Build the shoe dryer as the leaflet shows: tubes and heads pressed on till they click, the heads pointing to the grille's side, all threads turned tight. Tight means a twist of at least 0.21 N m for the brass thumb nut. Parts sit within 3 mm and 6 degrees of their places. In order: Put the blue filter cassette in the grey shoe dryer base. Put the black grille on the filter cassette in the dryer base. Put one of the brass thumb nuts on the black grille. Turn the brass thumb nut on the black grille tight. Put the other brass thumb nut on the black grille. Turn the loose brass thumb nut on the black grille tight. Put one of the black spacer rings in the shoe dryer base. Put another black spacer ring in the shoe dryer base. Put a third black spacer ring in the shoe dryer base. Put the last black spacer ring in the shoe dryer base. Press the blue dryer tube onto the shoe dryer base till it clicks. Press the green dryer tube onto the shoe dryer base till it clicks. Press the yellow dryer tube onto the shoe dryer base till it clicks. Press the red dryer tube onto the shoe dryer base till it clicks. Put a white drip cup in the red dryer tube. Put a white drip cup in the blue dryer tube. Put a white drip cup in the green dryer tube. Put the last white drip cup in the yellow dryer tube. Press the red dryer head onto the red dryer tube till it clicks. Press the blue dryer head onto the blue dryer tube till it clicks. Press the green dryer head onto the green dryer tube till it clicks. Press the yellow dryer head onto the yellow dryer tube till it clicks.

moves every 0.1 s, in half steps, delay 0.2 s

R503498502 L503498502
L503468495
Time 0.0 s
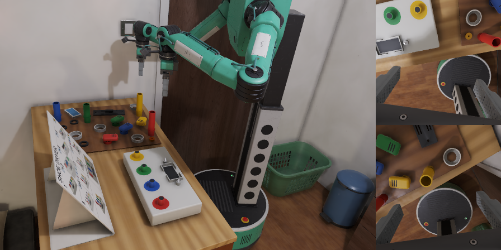C530 R454648637500600499495501600110e511627703 L490627537499600500495500600110e562590480

L506424483e494458487
L509396475e496434481
L510390473e497430482
L509388475e494434487
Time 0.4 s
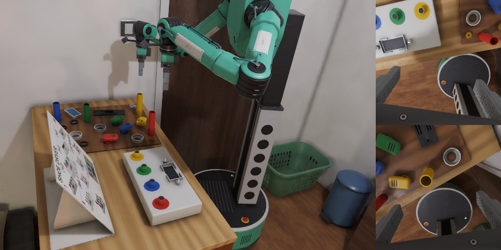C530 R454648637500600500495500600110e511627703 L491617534499600500495500600110e561585479

L507390474e495442490
L506420480e497460493
R501498503 L504464493e497484498
L503492502498500499500
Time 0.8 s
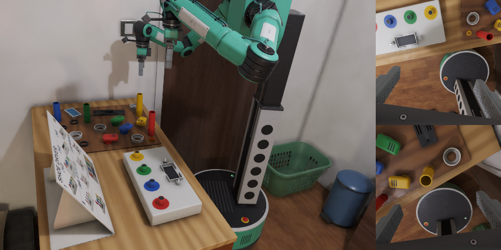C530 R454647637500600500495500600110e511627703 L492594528499600500495500600110e562571475

hold
hold
hold
hold
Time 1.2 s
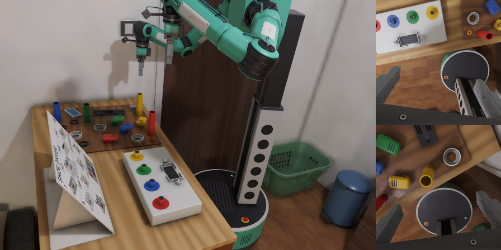C530 R454647637500600500495500600110e511627703 L492592527500600500495500600110e561568475

R504498505 L505496503
R504498505 L504496505
L504498505
R503498502
hold
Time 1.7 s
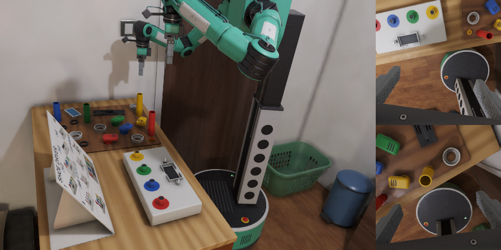C530 R454647637500600500495500600110e511627704 L492591528500600500495500600110e561568475

hold
B502503505
B505510516
B509517528
B513524539
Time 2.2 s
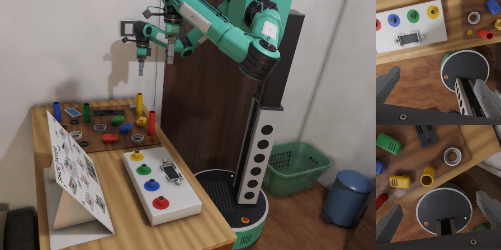C530 R454647635500600499494501600110e510627703 L494591526500600499494501600110e562568474

B517531549
B519537558
B520541566
B522544572
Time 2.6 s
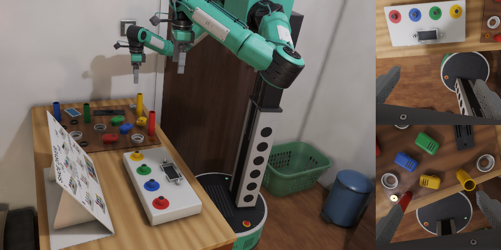C530 R450647604500600499481501598110e498627682 L503591501500600499481501598110e576568460

B523547575
B523548577
B523548576
B523546574
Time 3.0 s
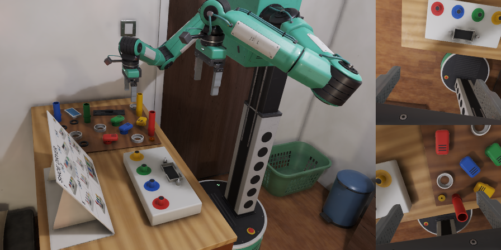C530 R452647551500600499460501592110e483627639 L527591462500600499460501591110e606568439

B522544570
B520540564
B517535556
B515529547
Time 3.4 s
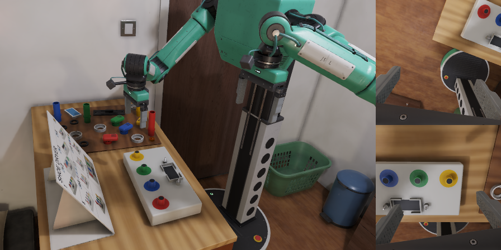C530 R467647499500600500441500581110e477627591 L559592429500600500441500580110e641568424

B512522537
B508515524
B504507512
hold
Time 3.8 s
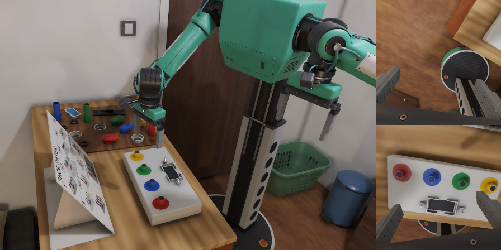C530 R481647470500600500431500572110e479627560 L581592413500600500430500572110e666568419

hold
hold
hold
hold
